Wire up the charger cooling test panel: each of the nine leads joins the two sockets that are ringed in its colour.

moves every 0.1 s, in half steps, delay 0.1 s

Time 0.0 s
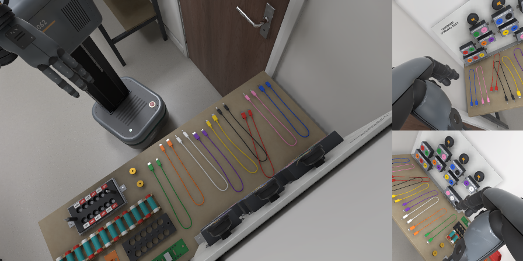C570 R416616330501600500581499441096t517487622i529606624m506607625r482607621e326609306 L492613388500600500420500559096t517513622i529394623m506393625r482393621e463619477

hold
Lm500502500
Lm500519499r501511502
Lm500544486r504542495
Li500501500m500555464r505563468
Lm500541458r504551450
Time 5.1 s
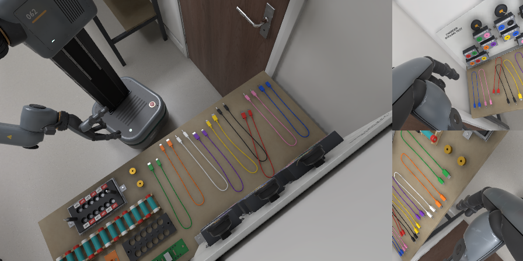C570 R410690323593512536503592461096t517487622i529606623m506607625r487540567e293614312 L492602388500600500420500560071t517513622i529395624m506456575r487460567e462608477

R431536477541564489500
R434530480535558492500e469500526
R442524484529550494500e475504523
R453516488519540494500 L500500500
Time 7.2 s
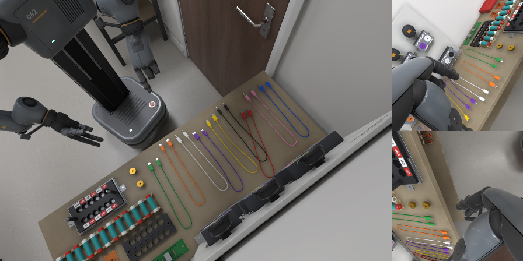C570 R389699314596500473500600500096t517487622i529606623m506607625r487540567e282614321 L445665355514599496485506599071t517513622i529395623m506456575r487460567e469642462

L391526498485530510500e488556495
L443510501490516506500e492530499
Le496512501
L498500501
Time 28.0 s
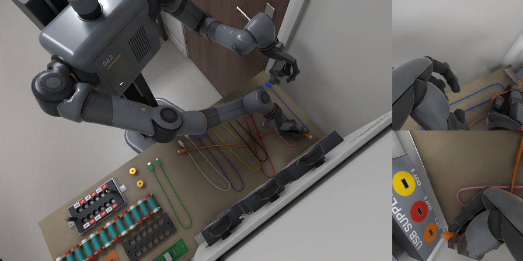C570 R585717321595497469499599487002t516535623i524554625m506553626r486543556e465662311 L563692359501577437413470461015t517476607i526432609m506456575r487460567e490699437

Rt505530487i499482492m500482489e503496500
R500500500
Rt505531487
hold
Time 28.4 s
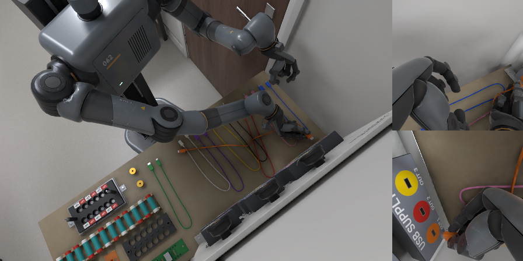C570 R586717320595497470499599488002t516534623i524555625m506553626r486543556e465661311 L563692359501577437413469461015t517476607i526432609m506456575r487460567e490698437

Le496506488
Le483518465
Le473526447
Le471524441
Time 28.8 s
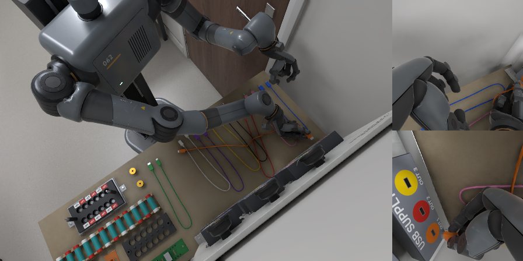C570 R586717320595497470499599487002t516534624i524554625m506552626r486543556e465661311 L563692359501577437413469461015t517476607i526432609m506456575r487460567e488700433

Le471520438
Le475516443
hold
hold
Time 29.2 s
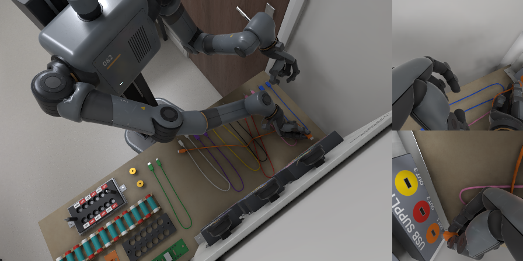C570 R586717320595497470499599488002t516534624i524554625m506552626r486543556e465662311 L563692359501577436413469461015t517476607i526432609m506456575r487460567e482705421

hold
hold
R502500496501498502500
R505500493504496502500
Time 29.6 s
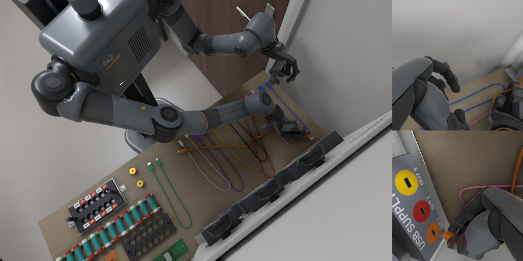C570 R586717320595497470499599488002t516534624i524554625m506552626r486543556e465662311 L563692359501577437413469461015t517476607i526432609m506456575r487460567e482705420

R508498488505496503500
R509498485505496503500
R509498485
R507500487
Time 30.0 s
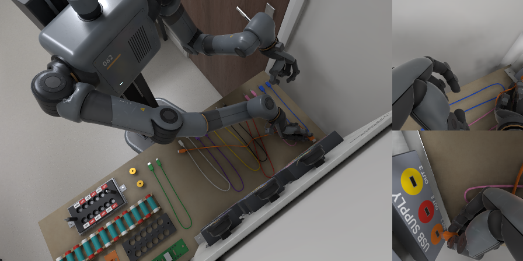C570 R588717317596500473497600491002t516534624i524554625m506552626r486543556e465661310 L563692359501577437413469461015t517476607i526432609m506456575r487460567e482705420

R508498488
R507498487
R508496484t505535484i498480491m500480488
R509496483t506538481i498478490m500478487
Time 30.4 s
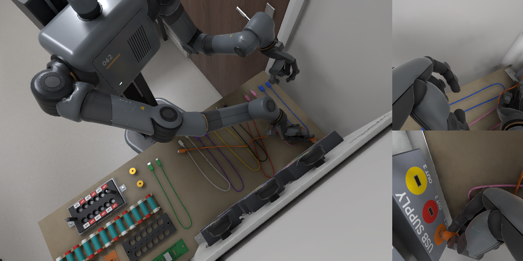C570 R588716316596501473497600491002t516534624i524554625m506552626r486543556e465661311 L562692359502577437413469461015t517476607i526432609m506456575r487460567e482705420

R509496483t507541478i498476488m500477485
hold
hold
R514496476t508545473i498474486m500474482
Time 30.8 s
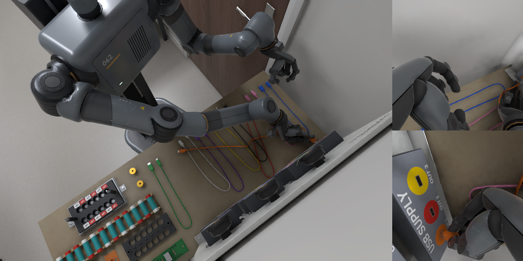C570 R589716316596501473497600491002t515535623i524554625m506553626r486543556e465661311 L562692359502577437413469461015t517476607i526432609m506456575r487460567e482705420

R521494468t509548470i498471485m500472481
R519490467t510549469i498471484m500471480e506490518
R518488465e506486511
R513490474t511549469m500470479e504490502
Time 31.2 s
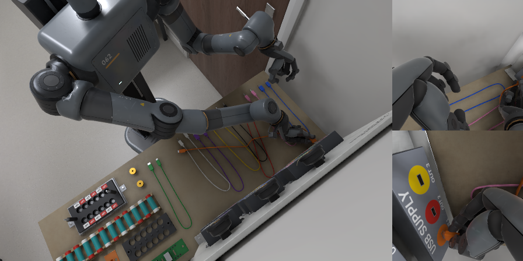C570 R590717315597501474497600492001t514536623i524554625m506553627r486543556e466661313 L562692360502577436413470461015t517476607i526432609m506456575r487460567e482705420

R503494485 L503504495
R499498498
R497498502
R497498502
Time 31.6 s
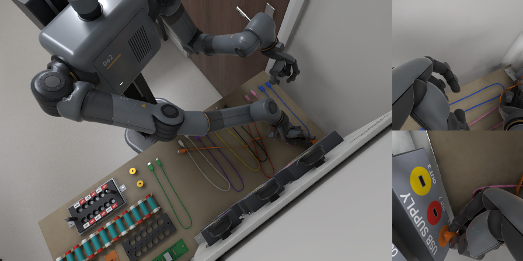C570 R590717315596501473497600491001t514535623i524554625m506553627r486543556e466659311 L563692359501577437413469461015t517476607i526432609m506456575r487460567e482705420

R497498502
hold
R498498504 L498498501
hold
hold
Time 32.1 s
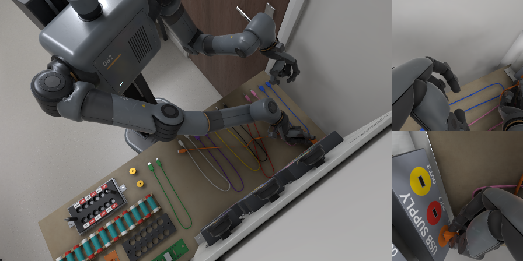C570 R590717315596501472497600491001t514535623i524554625m506553627r486543556e466659311 L563692359501577437413469461015t517476607i526432609m506456575r487460567e482705420

R502496496
R507494489
R512492480
R516488469
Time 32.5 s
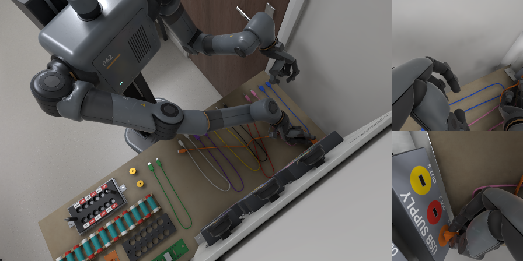C570 R590717315596501473497600491001t514535623i524554625m506553627r486543556e466660312 L562692359501577437413469461015t517476607i526432609m506456575r487460567e482705420

R520484464
R521482463 L505504496
R520486461
R519490459 L505506493
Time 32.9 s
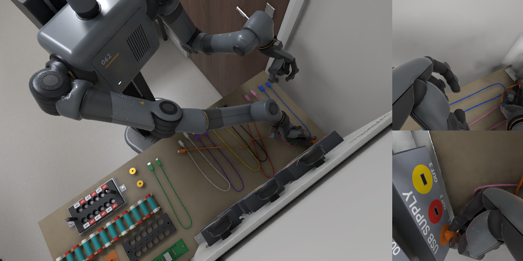C570 R590716314597502474496600492001t514536623i524554625m506553627r486543556e466660313 L562692360502577436413470461015t517476607i526432609m506456575r487460567e482705420

R520492461
R521492465
R506508495501500502500 B500500500
hold
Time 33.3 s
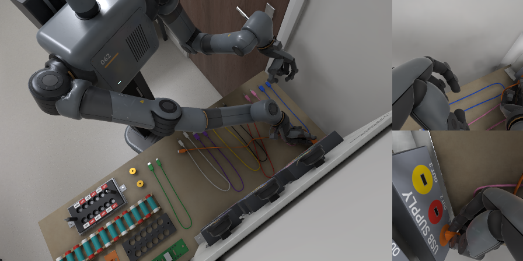C570 R590717314597501474497600492001t514535623i524554625m506553626r486543556e466661315 L561692360502577436413470461015t517476607i526432609m506456575r487460567e482705420

hold
R508504494 L503502500
hold
Rt511549469i498471485m500472481 L506504501
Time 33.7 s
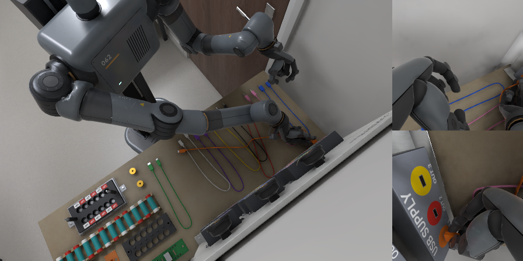C570 R590717314597502475496600493001t514535623i524553625m506552626r486543556e466660313 L562692359502577437413470461015t517476607i526432609m506456575r487460567e482705420

Rt509541478i498479490m500479486r500499502
Rt505517493i500497497m500498495r500499505
Rt503495500i501514501m500512498r500497507
Rt502492500i501514499m500515499r500498507 L506502498
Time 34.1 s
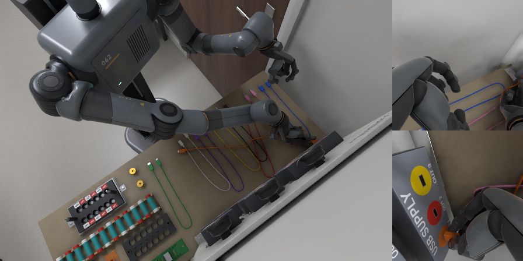C570 R590717315597502475496600493003t515534623i524555625m506554625r487542559e466660313 L562692360502577437413470461015t517476607i526432609m506456575r487460567e481705420

R505506493t502490501i501514499m500514500r500500506 L505502496
Rt501493500i501510499m500506500r500500504
Rt500498500i501509500m500504500r500500503
Rt500501500i501507501r500500502
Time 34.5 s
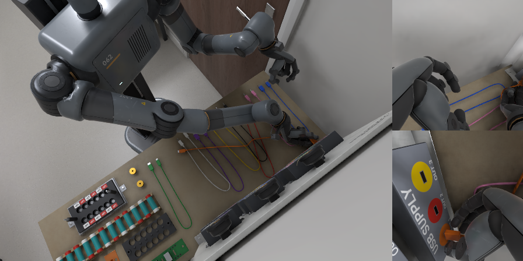C570 R591717315597502475496600493025t517525623i525566623m506566624r487540566e466660314 L562692360502577437413469460015t517476607i526432609m506456575r487460567e482705420

Ri500505502m500503501
R498504494 L500500497
R495504494m500504501
R492506496i500504502 L500502497
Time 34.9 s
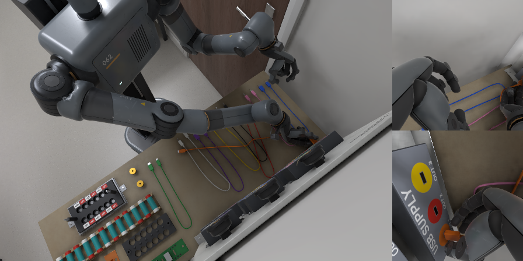C570 R591717315597502475496600493025t517526623i526569624m506567624r487540568e466660313 L562692359502577437413469461015t517476607i526432609m506456575r487460567e481705420

R478506502 L489508496504500499500
R458504508i500501501 L474518493512502499500
R439502513500498500500i500496499r500500499 L449536484522504495500
R427500514502496499500i500495499m500504501 L425552476532506492500
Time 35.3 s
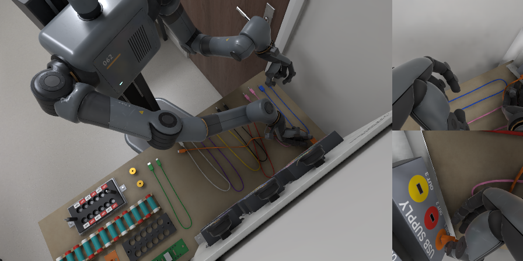C570 R585717315597502475496600493026t517526623i526572626m506566624r487540568e465658305 L558695358502581441413473460015t518476607i526432609m506456575r487460567e480705421

R420498505506484498500 L410560474537506491500
R413492493512472498500 L408564474539506492500
R405486476518458496500 L412566473538506493500e485500520
R399482466523446494500m500498499 L423568474533506494500e490500513
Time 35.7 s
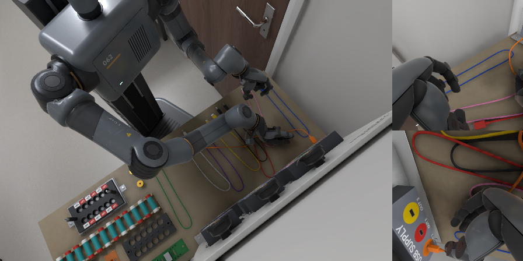C570 R567716316599502489497600498026t517526623i525567625m506570625r487540567e457653283 L540709353506594466410490458015t517476607i526432609m506456575r487460567e473707426

R392482460526438495500 L446562484522506495500e489500509
R393480462526436495500 L471550492512504498500e489502509
R400482464523440494500m500499500 L489530499
R411486468522446495500 L498514501
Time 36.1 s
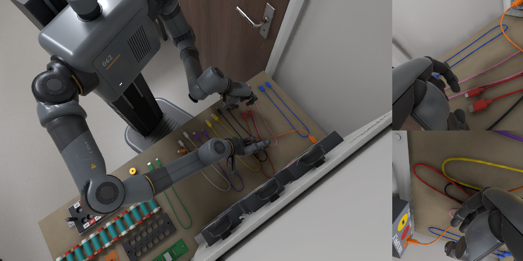C570 R545712309595497532498599516025t517526623i525567625m506568624r487540567e431650260 L530721351508598480408499460015t517476607i526432609m506456575r487460567e471707429

R433488477518458496500
R458492485510474497500
R479496493506486498500
hold
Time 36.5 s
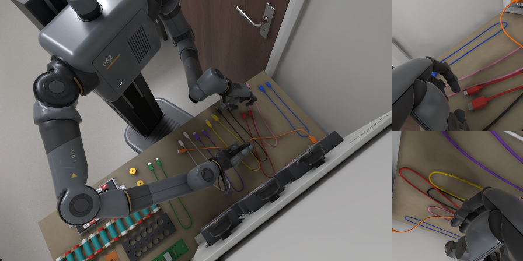C570 R532709305583491554495597525024t517526623i525567625m506567625r487540567e416651254 L530722351508598479408499460015t517476607i526432609m506456575r487460567e470707429

hold
hold
L501512502500492500500
L500524503500484500500
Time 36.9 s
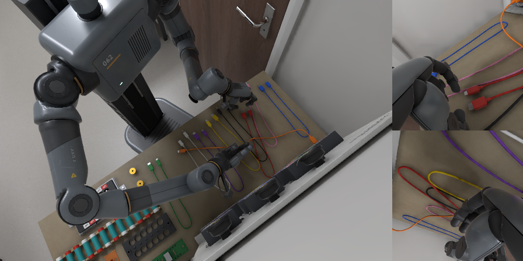C570 R532709305583490555494596526024t517526623i525567625m506567625r487540567e415651254 L530722351508598479409499459015t517476607i526432609m506456575r487460567e470707429

L498532504500486500500
L500534503500492500500
R498500501 L500530503
L500524500
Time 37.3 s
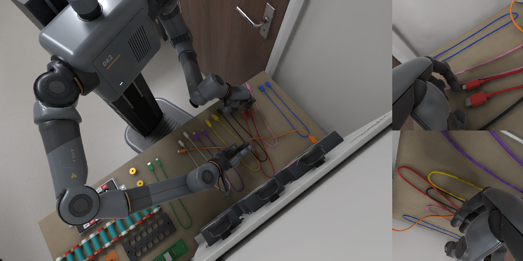C570 R532709305583490555495596526024t517526623i525567625m506567625r487540567e415651254 L530729352509598480412499452015t517476607i526432609m506456575r487460567e468707428

L501516494
L504508489
L505504481
L509504475t500500501
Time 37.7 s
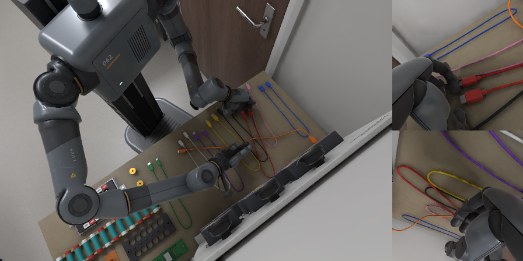C570 R532709305583490555495596526024t517526623i525567625m506567625r487540567e415651254 L530732350510598480412499452015t517475607i526432609m506456575r487460567e467707428

L508504478
L506504485
hold
hold
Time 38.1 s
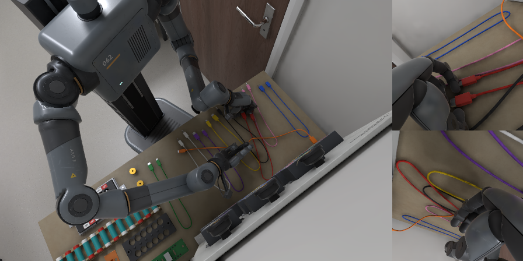C570 R532709305583490555495596526024t517526623i525567625m506567625r487540567e415651254 L532732346509598480412498452014t517475607i526432609m506456575r487460567e469708424

hold
Lt501496501i500505500
L500504497
Li500505500
Li499505500
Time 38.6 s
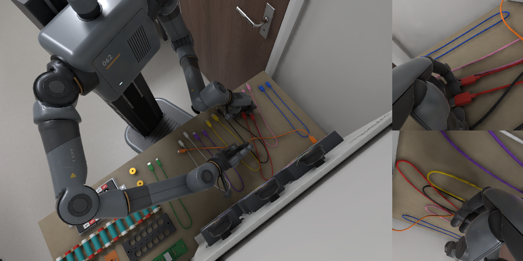C570 R532709305583490555495596526024t517526623i525567625m506567625r487540567e415651254 L531732346509598480412498452010t517472607i526436609m506456575r487460567e469708424

Lt500498500i499505500
Lt500498500i499505500
Lt500497500i500505500
Lt500501501i500501500
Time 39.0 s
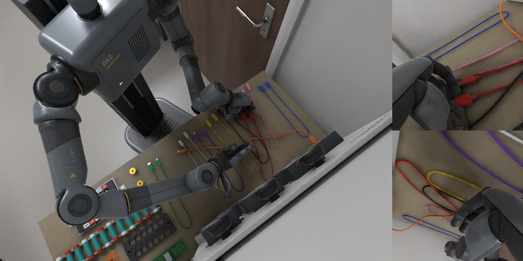C570 R532709305583490555495596526024t517526623i525567625m506567625r487540567e415651254 L531732346509598480412498452006t517471607i525442609m506456575r487460567e469708423

Lt501496499i500504498m500500499r500500499
Lt501492497i499508495m500500497r500500497
Lt501489496i499510494
Lm500500497r500500497
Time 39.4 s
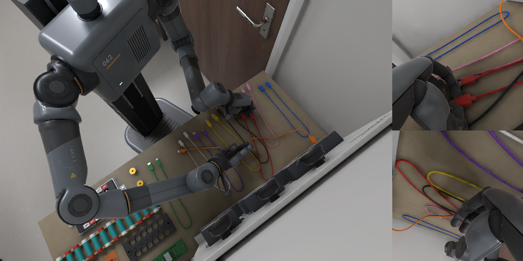C570 R532709305583490555495596526024t517526623i525567625m506567625r487540567e415651254 L532732346509598480412498452004t517470607i525443609m506456573r487460565e469708423

Lt501489497i499510495m500500497r500500497
L502502499m500500497r500500497
Li499511494m500500497r500500497
hold
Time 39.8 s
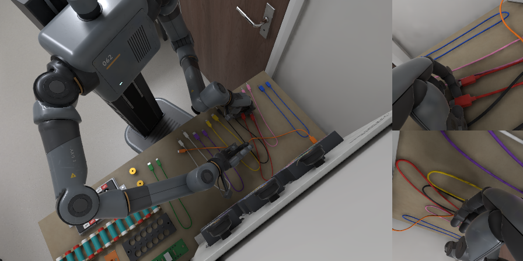C570 R532709305583490555495596526024t517526623i525567625m506567625r487540567e415651254 L532732346509598480412499452003t516469607i525443609m506456569r487460561e469708423

Lt502489496m500500497r500499497
hold
L501498502m500500497r500499498e507498502
L501488502e510498500
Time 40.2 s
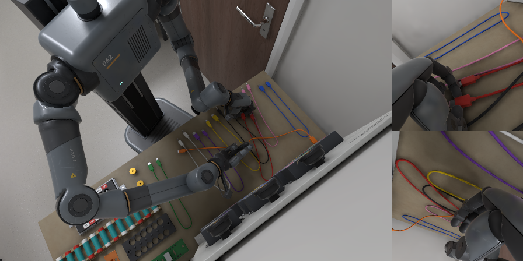C570 R532709305583490555495596526024t517526623i525567625m506567625r487540567e415651254 L532732346509598480412498452003t516469607i525443609m506456566r487459558e469708423

R497498500502496493500 L502472499t502490497i499510495m500499498r500499499
R487496500505490483500 L500456497501502502500t502494498i500507496
R482496499509486475500 L504450489505516503500t502495499i500506497r500499499
R479494499512484473500 L509450475511538507500
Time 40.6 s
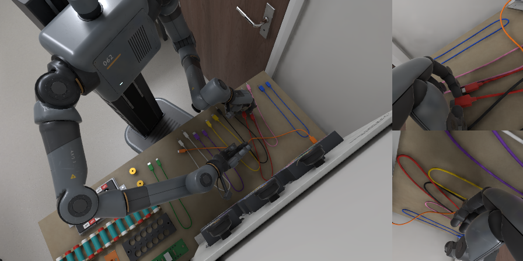C570 R530708305579482559501596528024t517526623i525567625m506567625r487540567e412655255 L532725345508598481411498454004t516469607i525443610m506455564r487458557e471707422

R483496498510488477500 L514456466516556513500
R492496499504494486500 L519464457521570519500e571478480
L519470449522580521500t501494498i499507497e578472476
L517472451522582518500t501493497i499508496e574468472
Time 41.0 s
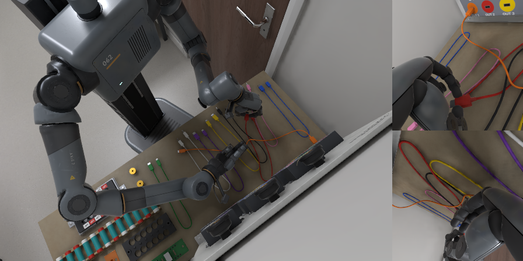C570 R527707305571469563512594533024t517526623i525567625m506567625r487540567e407663257 L534716338491599494400491496004t517469608i525443610m506455564r486457556e483704418

L516472452518582516500t501492497i499509495e566468473
L512472454511582514500t502491496e557468478
L508476458504582512500t502490496i499510494e549470484
L506478462502580512500t503488495i499511493
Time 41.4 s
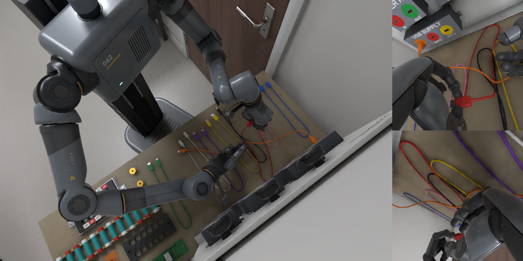C570 R527707305571469563512593534024t517526623i525567625m506567625r487540567e407663257 L537710328483597515418478553004t516469607i525443610m506455564r486457556e498697412

L505478465500576510500
R500500500 L505480465499574508500
L505484471499562508500
L504488482499542506500
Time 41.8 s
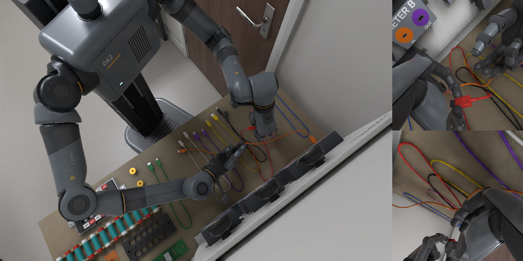C570 R527707305571469563512594534024t517526623i525567625m506567625r487540567e407664257 L538706320488596524461473588004t516469607i525443610m506455564r486457556e507690408

L503492490500524503500
Lt502490496i499510494
Lt502494498i500507496
Lt502495498i500506496
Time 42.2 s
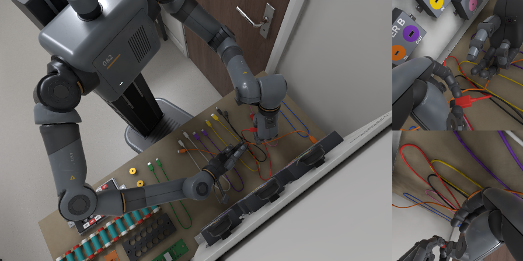C570 R527707305571469563512594534024t517526623i525567625m506567625r487540567e407664257 L539704318490596526476472593004t516469607i525443610m506455564r486457556e510687405

hold
R501500504
R503498510502502499500
R509496524500504497500
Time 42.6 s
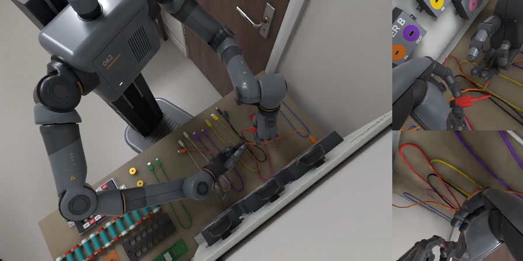C570 R527707305571468563512593534024t517526623i525567625m506567625r487540567e407664257 L539704318490596526476472593004t517470607i525443609m506455564r486457556e510687405

R514496537499506496500
R518494545501508494500
R519492544501506494500
R517492535500504497500
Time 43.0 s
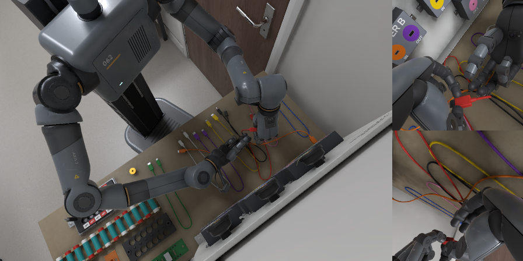C570 R531706313573466560517593534024t517526623i525567625m506567625r487540567e408668259 L539704319490596526476472593004t517470607i525443609m506455564r486457556e510687405

R515492526
R512492518
R509494511
R505496506
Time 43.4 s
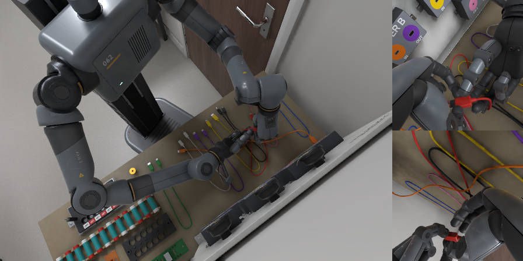C570 R534704318573465559518593533024t517526623i525567625m506567625r487540567e411670261 L539704319490596526476472593004t517470607i525443609m506455564r486457556e510687405

hold
hold
hold
Rt500502500i500497500m500497500
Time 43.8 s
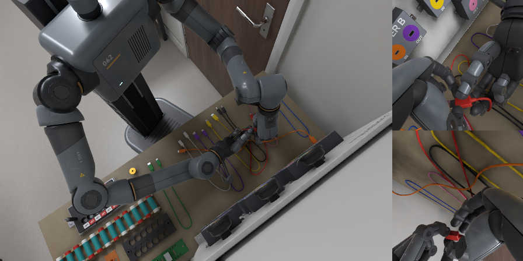C570 R534704319573465559518593533024t517526623i525567625m506567625r487540567e412670261 L539704318490596526476472593004t517470607i525443609m506455564r486457556e510687405

Rt500504500i499495500m500495500
Rt500504500i499495500m500495500
Rt500504500i499494500m500495500
Rt500504500i499494500m500495500
Rt500504500i499494500m500495500
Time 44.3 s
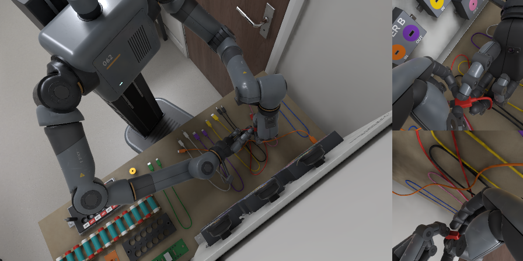C570 R534704319573465559518593533015t517530623i525561625m506562625r487540567e412670261 L539704319490596526476472593004t517470607i525443609m506455564r486457556e510687405

Rt500504500i499494500m500495500
Rt499504500i500498499m500495500
Rt500499500m500497500
Rt501515495i499489496m500492496r500500498
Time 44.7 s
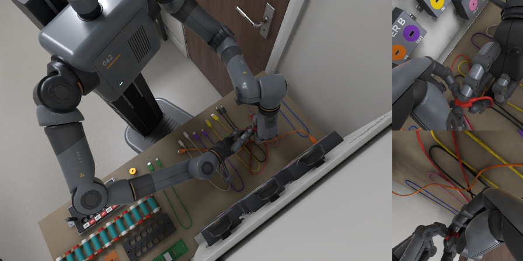C570 R534704319573465559518593533006t517534624i524557625m506557625r487540567e412670261 L539704318490596526476472593004t517470607i525443609m506455564r486457556e510687405

Rt503530487i498482493m500486492r500500497
Rt505539479i498477490m500481488r500500497
Rm500482489r500500497
Rr500500497
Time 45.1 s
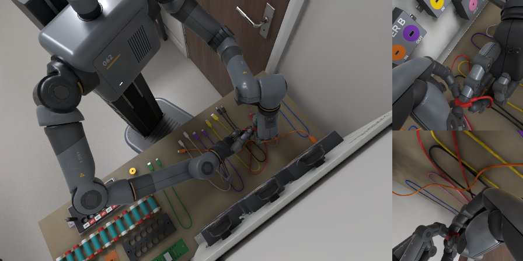C570 R534704319573465559518593533002t516536623i524555625m506555624r487540564e412670261 L539704318490596526476472593004t517470607i525443609m506455564r486457556e510687405

Rt506538480i498477489m500481489r500500497
Rr500500497
hold
Ri498476489r500501497
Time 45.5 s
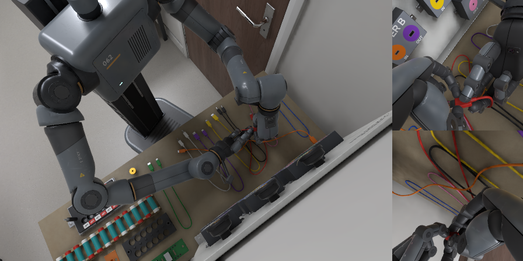C570 R534704319573465559518593533002t516536623i524555625m506555624r487540561e412670261 L539704319490596526476472593004t517470607i525443609m506455564r486457556e510687405

hold
Lt501493498i500506497
Rm500480489r500501499 Lt501492498i500507497
Lt501491497i499508496
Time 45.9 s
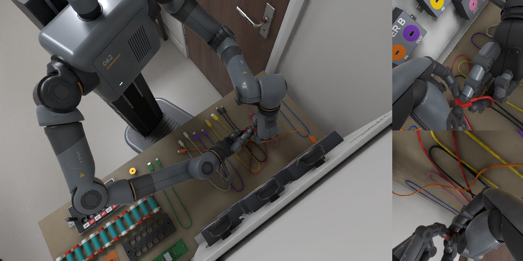C570 R534704319573465559517593533002t516536623i524555625m506555624r487541558e412670261 L539704319490596526476472593004t517470607i525443609m506455564r486457556e510687405

Lt501490496i499509495
Lt501489496i499510495
R500498503t506539479m500480488r500501499 Lt502488495i499511494
hold
